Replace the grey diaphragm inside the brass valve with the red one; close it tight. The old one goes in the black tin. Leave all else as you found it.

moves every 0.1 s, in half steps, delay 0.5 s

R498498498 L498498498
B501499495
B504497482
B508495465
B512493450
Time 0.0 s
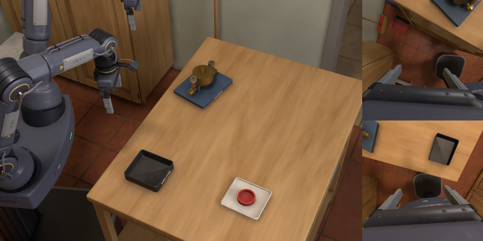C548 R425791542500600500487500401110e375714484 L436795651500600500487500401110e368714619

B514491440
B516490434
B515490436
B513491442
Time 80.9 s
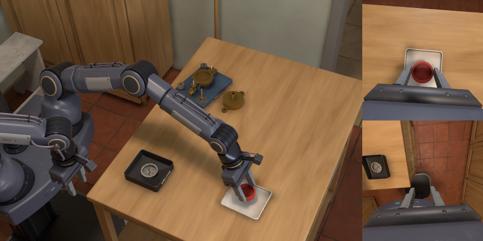C548 R407794458500600500454500411040e332710449 L530840480532593481450500413057e449759534

L474486606500490500500
L474488604500490502500
L474486606500490502500
L474486606500490500500
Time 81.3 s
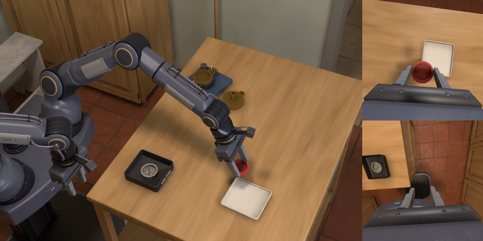C548 R407794458500600500454500411040e332710449 L525830500534593483456500410057e445743547

L474486604502490500500
L474486604502488500500
L474486606500488500500
L474488602500490500500
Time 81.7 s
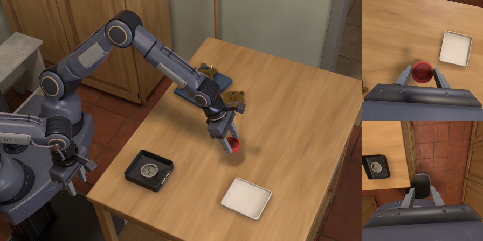C548 R407794458500600500454500411040e332710449 L520828522535593486463500407057e439733560

L474488606500490500500
L474488602500490500500
L474490602500490500500
L472492606500490500500
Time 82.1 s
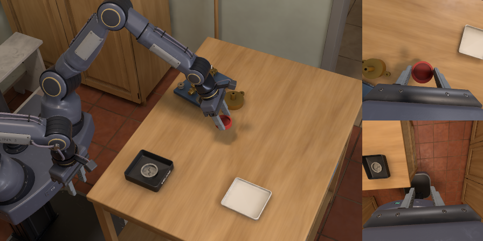C548 R407794458500600500454500411040e332710449 L515825545536593489471500404057e432726572

L474494606500490500500
L474496606502490502500
L474498602502490500500
L474500600500490500500
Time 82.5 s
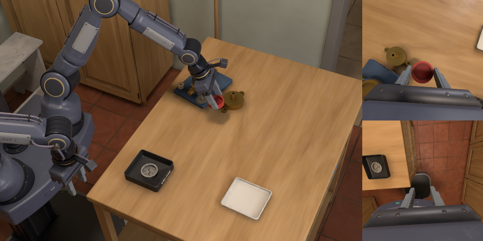C548 R407794458500600500454500411040e332710449 L509823567537592491478500402057e425723583

L475502592500490500500
L484512561
L491520529500496500500
L495516510
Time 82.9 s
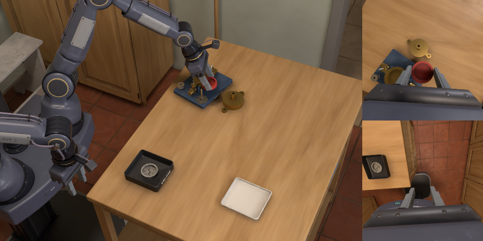C548 R407794458500600500454500411040e332710449 L504822590537593494485500401057e419721591

hold
hold
hold
hold
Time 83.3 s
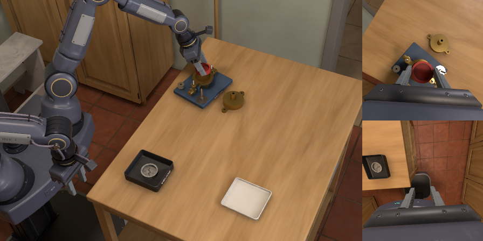C548 R407794458500600500454500411040e333710449 L500823608538593497491500400057e416722596

hold
L498496498
hold
hold
hold
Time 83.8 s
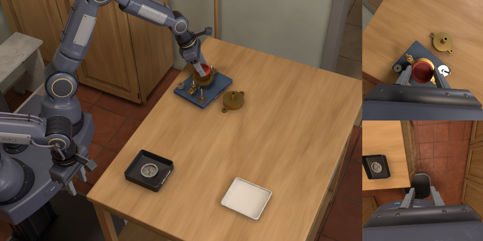C548 R407794458500600500454500411040e333710449 L499826610537593497493500400057e417723597

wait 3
L498500498
L498504498
L498508500
L496508500
L496508500
L498508500
L498508500
L498508500
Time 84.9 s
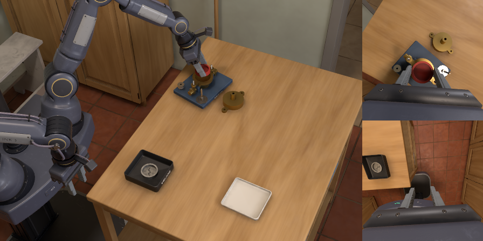C548 R407794458500600500454500411040e333710449 L499826610537593497493500400057e417723597

L498508500
L498508500
L498508498
L496508498
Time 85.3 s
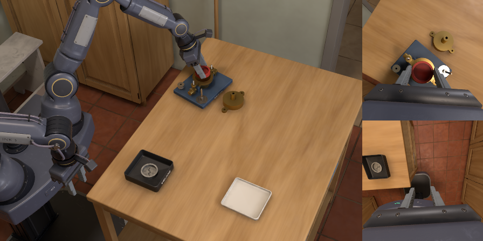C548 R407794458500600500454500411040e333710449 L499828610537593497492500400057e418724597

L496508500
L498508500
L498506500
hold
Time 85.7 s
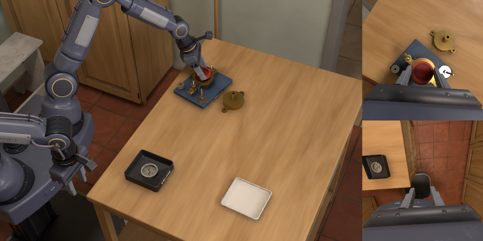C548 R407794458500600500454500411040e333710449 L499830610537593497492500400057e420725598

hold
L498498500500500500511
hold
hold
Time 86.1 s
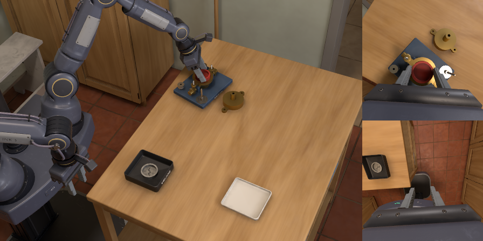C548 R407794458500600500454500411040e333710449 L499833610537593497493500400057e421726598

hold
hold
hold
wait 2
L498478500
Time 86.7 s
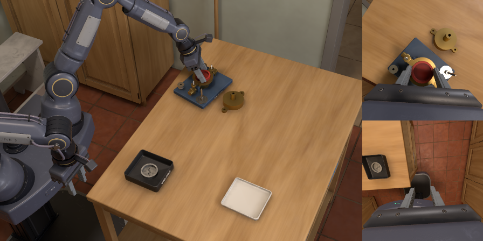C548 R407794458500600500454500411040e333710449 L499833610537593497493500400063e421726598

L497460494500500502464
L493456471501502514500
L489464445503502528500
L487476422504500541500
L486492416506498545500
L488500435505500535500
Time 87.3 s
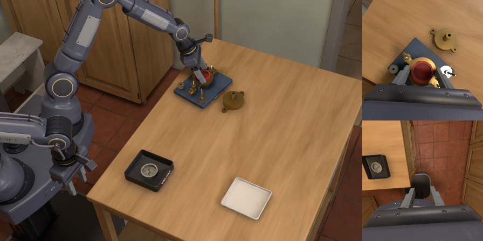C548 R407794458500600500454500411040e333710449 L499832610537593497493500400068e420725598

L490500457502500522500
L492498479501500512500
L495498491500500504500
hold
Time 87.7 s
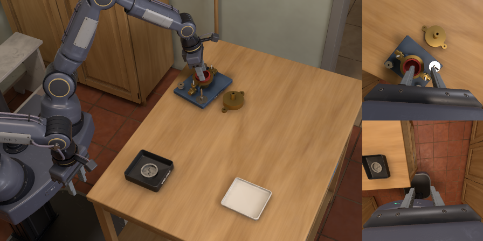C548 R407794458500600500454500411040e333710449 L498824599519598498492499400035e422723591

hold
hold
hold
hold
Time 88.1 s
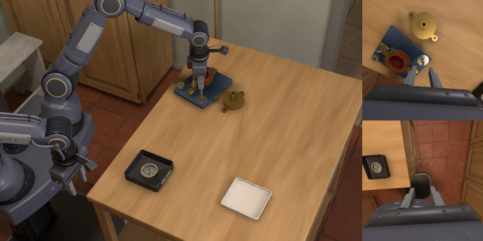C548 R407794458500600500454500411040e332710449 L496825589500600501492501400032e428726586

L498520500
L498542500
L500558500
L500556500
L498546500
L496530502
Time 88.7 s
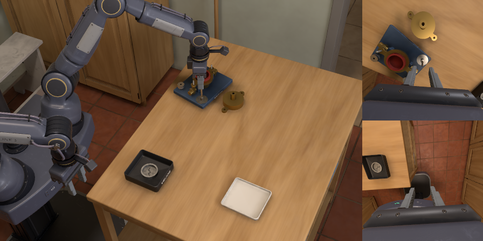C548 R407794458500600500454500411040e332710449 L496825589500600500492500400032e428726586

L496514502
L498502500
hold
L498496498500500500468
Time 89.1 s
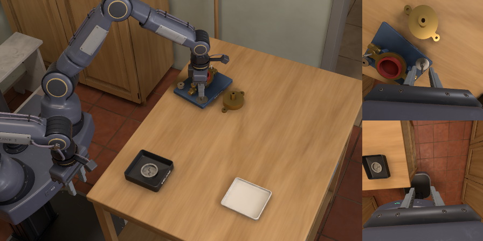C548 R407794458500600500454500411040e332710449 L496834589500600500492500400032e433730586

hold
L498498500
hold
hold
hold
